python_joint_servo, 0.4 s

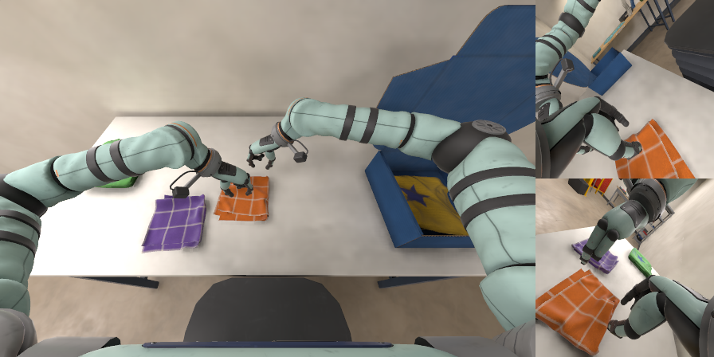R joints 82 42 -73 95 110 -55 -5, 476 22 147, 0 5 -100, 11 99 5, 18, tips 13 18 104, 13 62 105, 5 37 62. L joints 60 58 -53 124 104 -71 9, 379 77 148, -1 0 -100, -11 99 0, 18, tips 13 -18 105, 13 -61 105, 5 -37 62. Torso joints 251. Base. Head 0 48. Camera 132 0 567, 58 0 -82, 0 -100 0
right.servo_j([1.426, 0.735, -1.277, 1.665, 1.924, -0.956, -0.082])
right.gripper.move(0.018)
right.move_thumb(0.013, 0.018, 0.104)
right.move_index(0.013, 0.062, 0.105)
right.move_middle(0.005, 0.037, 0.062)
left.servo_j([1.040, 1.011, -0.927, 2.169, 1.811, -1.240, 0.151])
left.gripper.move(0.018)
left.move_thumb(0.013, -0.018, 0.105)
left.move_index(0.013, -0.061, 0.105)
left.move_middle(0.005, -0.037, 0.062)
torso.move(0.251)
base.move(0.000, 0.000, 0.000)
head.move(-0.001, 0.836)

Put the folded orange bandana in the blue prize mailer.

right.servo_j([1.359, 0.696, -1.264, 1.550, 1.963, -0.980, -0.245])
right.gripper.move(0.013)
right.move_thumb(0.012, 0.020, 0.105)
right.move_index(0.012, 0.058, 0.105)
left.servo_j([1.029, 0.872, -0.988, 2.063, 1.714, -1.229, 0.101])
left.gripper.move(0.000)
left.move_thumb(0.013, -0.031, 0.102)
left.move_index(0.014, -0.048, 0.102)
left.move_middle(0.006, -0.037, 0.061)
